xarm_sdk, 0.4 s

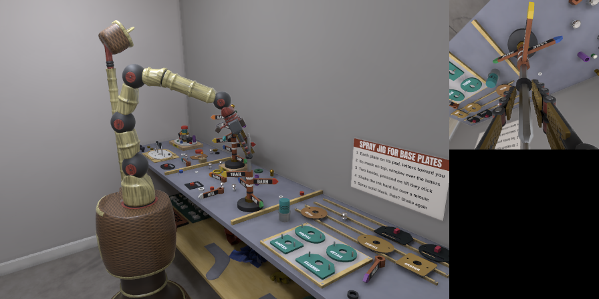R 556 -204 282, 40 -11 -91, 28 96 1, 32. Base. Camera 23 -1661 761, 26 92 -28, 96 -29 -5
arm.set_servo_cartesian([556.5, -203.5, 282.3, 179.7, 24.7, 163.6])
arm.set_gripper_position(207)
base.move(0.0, 0.0, 0.0)

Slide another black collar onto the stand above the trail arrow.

arm.set_servo_cartesian([556.2, -203.4, 222.1, 179.7, 24.8, 163.7])
arm.set_gripper_position(170)
base.move(0.1, 0.0, 0.0)
